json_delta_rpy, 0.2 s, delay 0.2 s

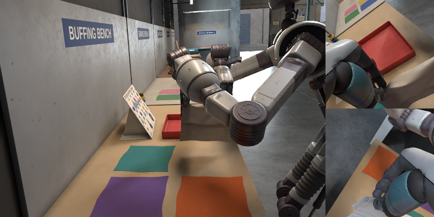R 377 175 269, 0 -1 -100, -23 97 -1, 0, tips 21 51 152, 29 67 154, 6 66 153. L 565 221 268, 0 0 -100, -23 97 0, 0, tips 22 -51 151, 29 -70 154, 6 -68 152. Base. Camera 208 1539 586, 33 -91 -24, -94 -33 -5

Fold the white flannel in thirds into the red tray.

{}
